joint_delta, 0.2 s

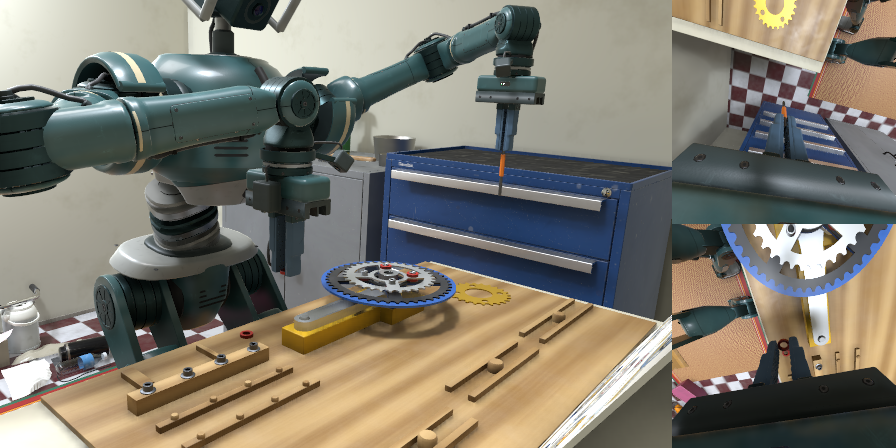R joints 85 46 -78 125 -88 99 -10, 354 -150 94, 0 0 -100, 100 -1 0, 16. L joints 144 62 -127 102 115 -98 125, 408 346 233, 0 0 -100, -100 -3 0, 4. Torso joints 326. Base. Camera 875 -647 321, -64 73 -23, 75 67 4

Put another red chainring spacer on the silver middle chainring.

R508399494435493505535484 L500500500500500500500496 B500500500
